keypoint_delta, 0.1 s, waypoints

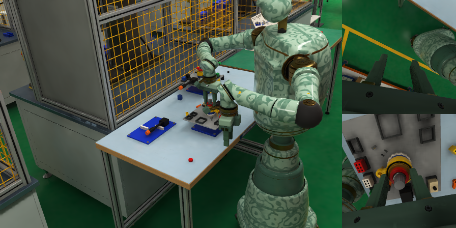R 143 841 1613, 1 100 1, -79 0 61, 40. L 172 780 1168, 0 100 0, 38 0 92, 43. Base. Camera 990, -3 49 87, 100 7 0

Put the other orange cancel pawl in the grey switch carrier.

R501484504500500500501500500 L500500501 B500500501
